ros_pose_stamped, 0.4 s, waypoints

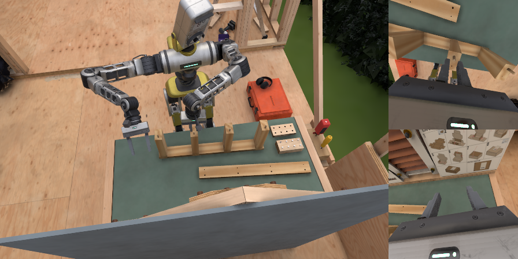R 534 -331 341, 78 0 -62, 0 -100 0, 62. L 454 -72 289, 0 0 -100, -16 -99 0, 18. Base. Camera 1079 -187 1317, -51 9 -85, 24 97 -4
right_pose: {position: {x: 0.5337, y: -0.3305, z: 0.3411}, orientation: {x: 0.900, y: 0.000, z: 0.435, w: 0.001}}
right_gripper: {position: 0.0616}
left_pose: {position: {x: 0.4542, y: -0.0717, z: 0.2888}, orientation: {x: 0.997, y: -0.080, z: 0.002, w: 0.001}}
left_gripper: {position: 0.0180}
base: {forward: 0.0000, left: 0.0000, turn_left: 0.000}

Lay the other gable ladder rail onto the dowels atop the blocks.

right_pose: {position: {x: 0.5343, y: -0.3294, z: 0.3410}, orientation: {x: 0.900, y: 0.000, z: 0.435, w: 0.001}}
left_pose: {position: {x: 0.4544, y: -0.0714, z: 0.2886}, orientation: {x: 0.997, y: -0.080, z: 0.002, w: 0.001}}
base: {forward: 0.0000, left: 0.0000, turn_left: 0.089}
